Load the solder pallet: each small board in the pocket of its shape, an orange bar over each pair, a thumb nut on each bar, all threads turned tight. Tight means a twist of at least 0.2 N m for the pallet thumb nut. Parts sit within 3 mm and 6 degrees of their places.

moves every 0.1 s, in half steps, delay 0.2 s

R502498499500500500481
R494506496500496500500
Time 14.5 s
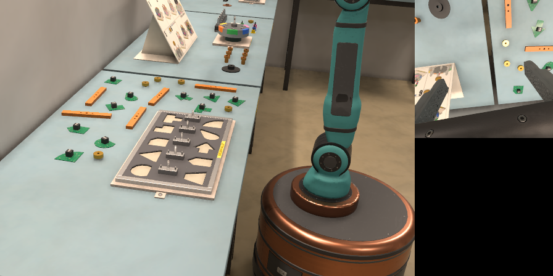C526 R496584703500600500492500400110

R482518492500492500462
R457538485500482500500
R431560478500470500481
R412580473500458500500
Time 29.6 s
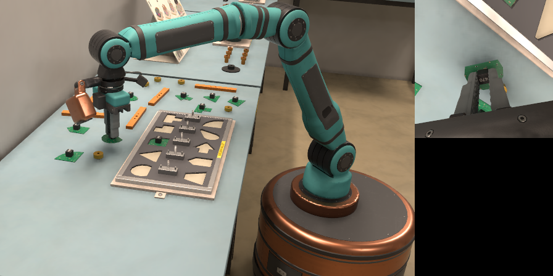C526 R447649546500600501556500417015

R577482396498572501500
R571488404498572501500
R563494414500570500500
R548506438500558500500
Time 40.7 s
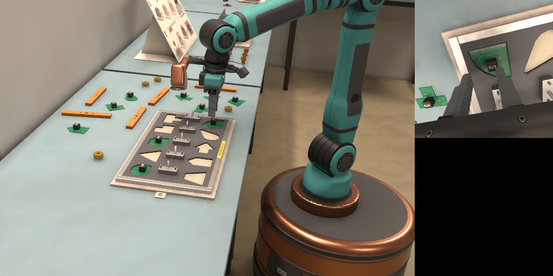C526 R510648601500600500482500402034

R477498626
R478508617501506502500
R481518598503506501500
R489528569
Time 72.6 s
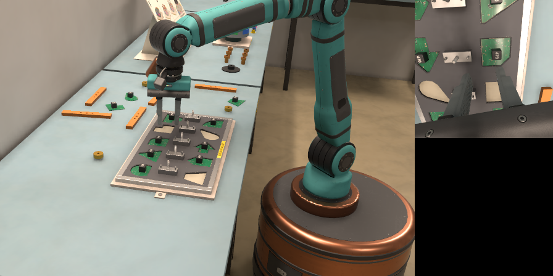C526 R477645565500600500400500496034

R417506615501478502500
R418506617501478502500
R418506617501476502500
R417506615501478502500
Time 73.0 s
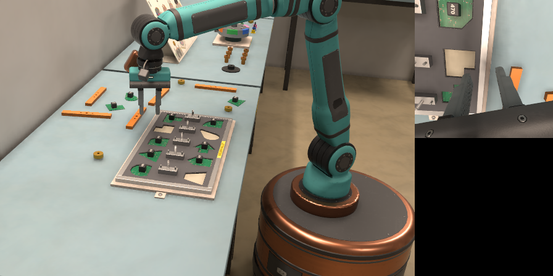C526 R463646584500600499401500483034

R417506615503478501500
R417506615503478501500
R418508613501478502500
R424512606500480500500
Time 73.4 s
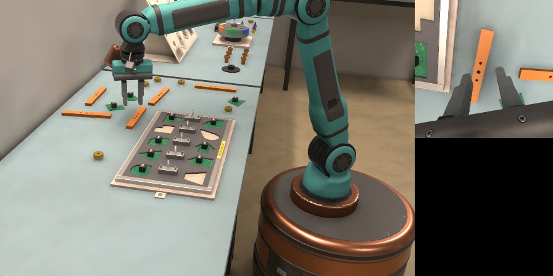C526 R446648605500600500405500469034

R431514597500484500500
R449520572500488500500
R466520550501492502500
R484516526
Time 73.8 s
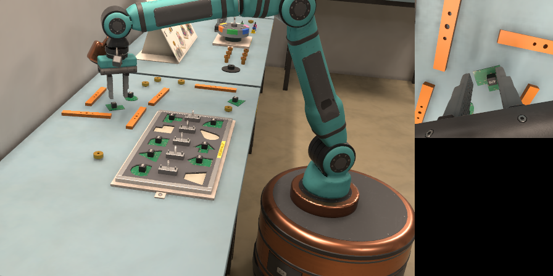C526 R435651619501600500408500460034

hold
hold
R503498501
hold
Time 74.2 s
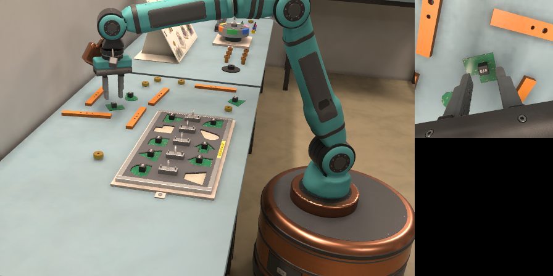C526 R434653621500600500409500459034

hold
R503508501
R504518499
R504524499
R502524499
R501518502
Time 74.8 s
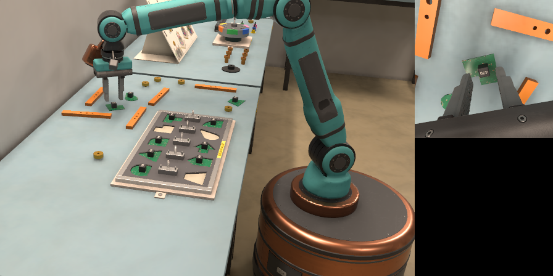C526 R434655621500600500409500459034

R501514502
R503510503
R503506501500500500466
hold
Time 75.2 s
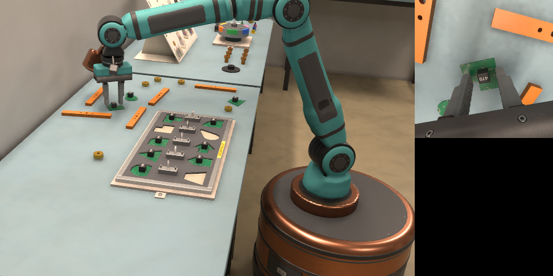C526 R434659621500600500409500459034

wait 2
R503494501
R504482500
R509466494500498500500
R527452476500490500500
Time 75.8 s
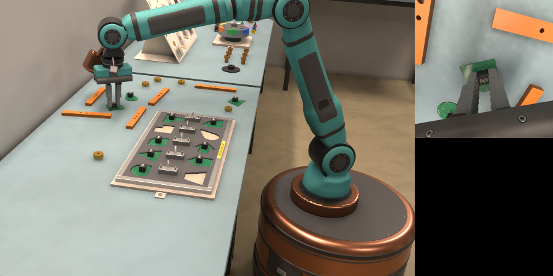C526 R434659621500600500409500459015

R548446453500478500500
R571454430500464500500
R583466417500452500500
R591478410500446500500
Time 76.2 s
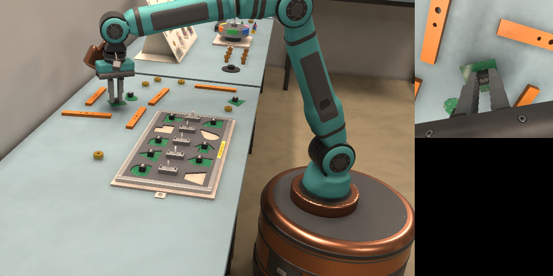C526 R439652616500600500412500453015

R593482409498442501500
R593484409497442499500
R593484409497442499500
R592484407499442498500
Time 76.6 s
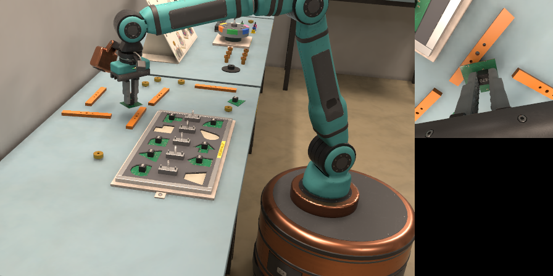C526 R455648600500600501434500425015

R593486409500442500500
R586490414500442500500
R578498426498446501500
R557506445497458499500
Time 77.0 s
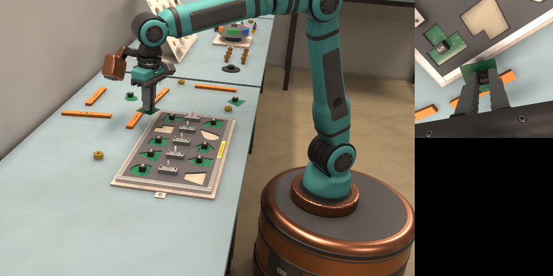C526 R470646584500600501462501407015

R538512465497470499500
R519512484
R509506494
R504500499500498500500
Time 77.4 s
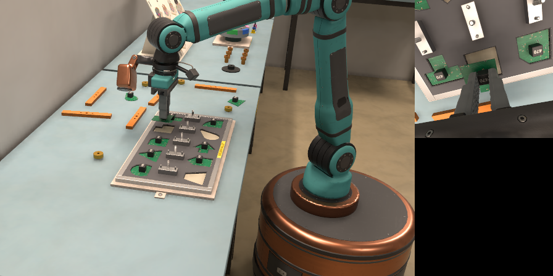C526 R477648577500600500481500402015

hold
hold
hold
R503506503
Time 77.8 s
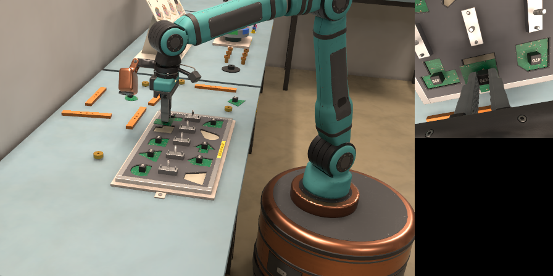C526 R478649576500600500483500401015

R503516501
R503524501
R501526502
R501522502
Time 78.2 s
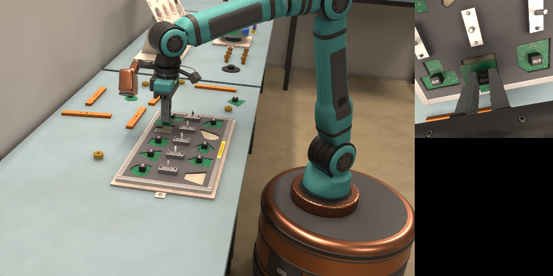C526 R478650576500600500483500402015

R503518501
R503512501
R503508501
R501504502
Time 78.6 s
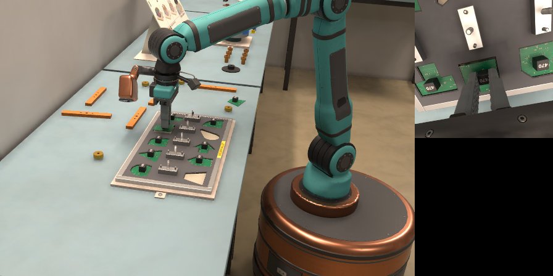C526 R478655576500600500483500402015

R501502502500500500519
hold
hold
hold
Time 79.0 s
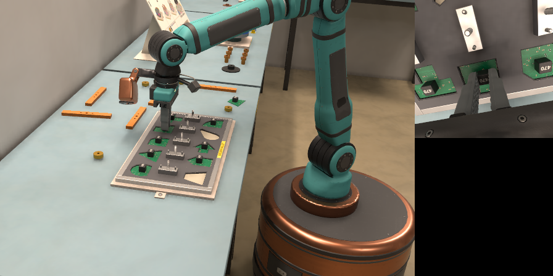C526 R478656576500600500483500402029

R503494501
R503480501
R500464506
R487454533
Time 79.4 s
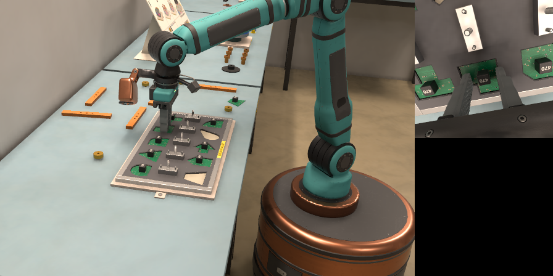C526 R478655576500600500483500402034

R472456565500502500500
R455468598500504500500
R447484614500506500500
R444494624500508500500
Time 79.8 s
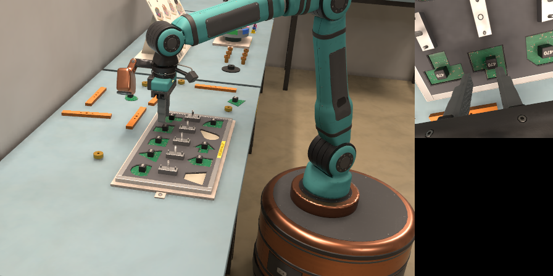C526 R474649584500600500482500402034

R444498624500510500500
R445500626501510502500
R444500624501510502500
R442500625501510502500
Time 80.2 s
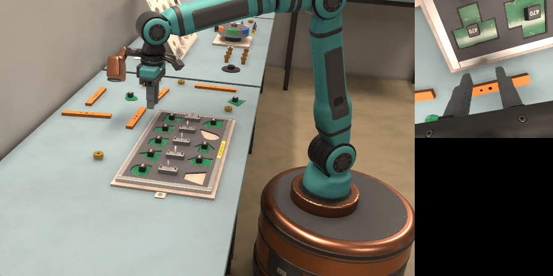C526 R464648604500600500477500403034

R442500625500510500500
R442500625500510500500
R444502624503510501500
R448506616503510501500
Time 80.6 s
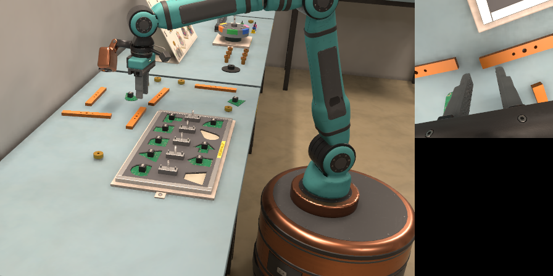C526 R454649625500600499471499404034

R455510602503510501500
R466516576
R479518549500504500500
R491516525500502500500
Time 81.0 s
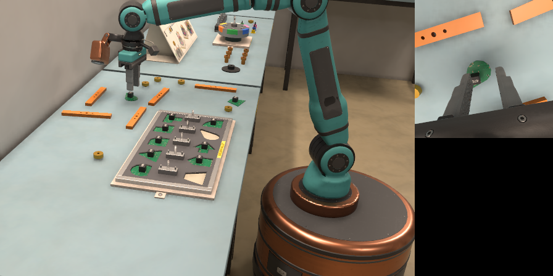C526 R445651643500600500466500406034

hold
hold
hold
hold
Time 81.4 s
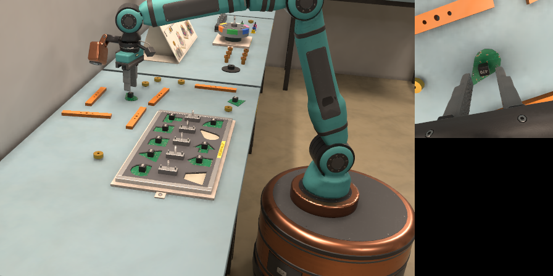C526 R444653645500600500465500406034

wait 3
R502498499
hold
hold
R502506499
R503516501500502500500
R501522502
R501524502
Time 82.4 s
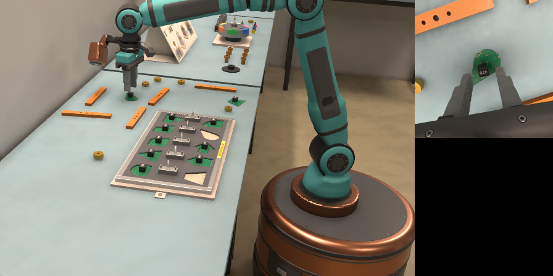C526 R444654645500600500465500406034

R500518500
R502516499
hold
R503506501
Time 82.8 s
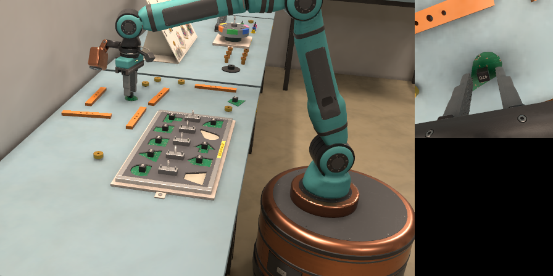C526 R444658645500600500464500407034

hold
R503500501500500500466
hold
hold
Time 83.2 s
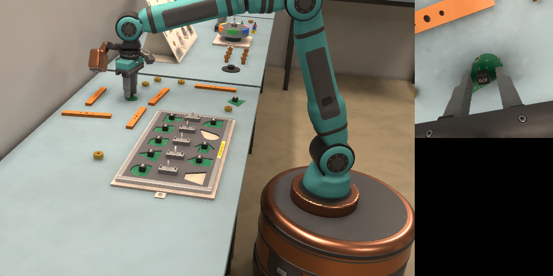C526 R444659645500600500464500407026

hold
R501494502
R502480499
R505460496
R520434479501498502500
